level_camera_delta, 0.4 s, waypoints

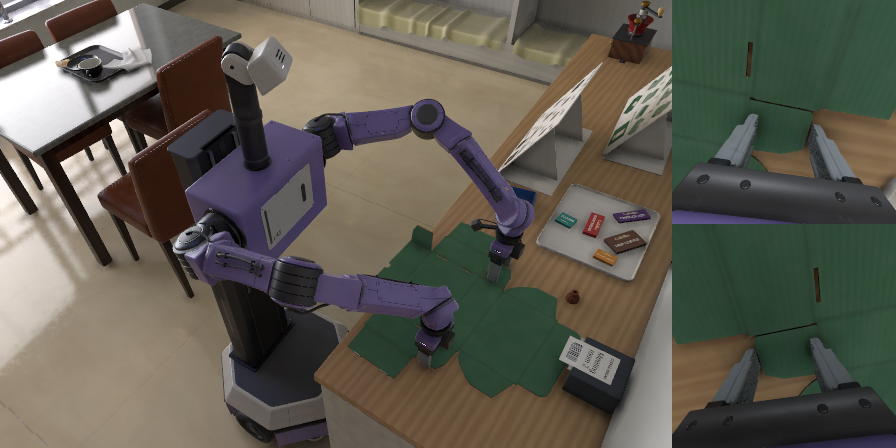R 177 1159 695, 4 100 4, 64 -6 76, 64. L 394 1159 951, -4 100 -5, 64 6 77, 64. Base. Camera 1174, -4 71 71, 100 6 0

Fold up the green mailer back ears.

R506488507500500500500 L494488493500500500500 B500500500
